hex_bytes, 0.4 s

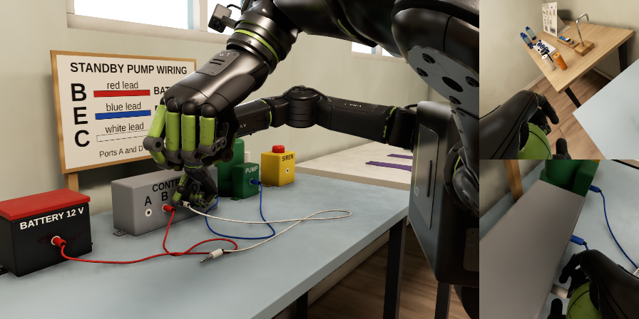R -138 314 965, -45 89 0, 61 31 73, 14, tips 16 26 106, 18 66 107, 6 44 68, -10 42 61, -22 40 54. L -52 99 437, -9 99 11, 77 0 64, 12, tips 17 -27 106, 18 -66 108, 7 -43 74, -10 -40 66, -21 -39 59. Base. Camera 352, 0 19 98, 100 0 0

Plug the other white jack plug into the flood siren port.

7F27F87F2800800800DF68008008007F47FA8008007EE8388047E784A80D7F483C800800800800800800DF3800800800800800800800800800800800800800800800800800800
